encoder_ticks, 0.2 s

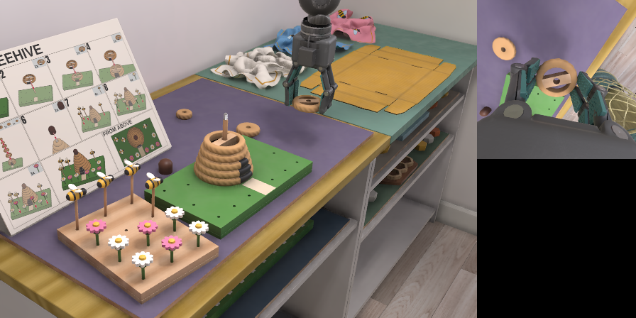R joints 161 37 -3 117 -48 -49 -65, 604 -449 888, -1 -1 -100, -99 12 1, 67. Torso joints 495. Camera 350 752 1414, 28 -83 -49, -94 -35 5
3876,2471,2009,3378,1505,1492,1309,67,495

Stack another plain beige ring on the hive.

3853,2462,2082,3366,1514,1468,1246,56,495
